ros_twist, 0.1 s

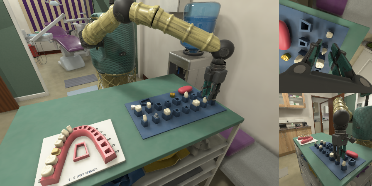R 866 233 81, 0 0 -100, 100 -6 0, 31. Base. Camera 1250 -351 478, -76 36 -54, 44 90 -2

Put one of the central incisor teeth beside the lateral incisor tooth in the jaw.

twist: {linear: {x: 0.003, y: 0.000, z: -0.057}, angular: {x: 0.00, y: 0.00, z: 0.00}}
gripper: {position: 0.031}
cmd_vel: {linear: {x: 0.000, y: 0.000}, angular: {z: 0.00}}
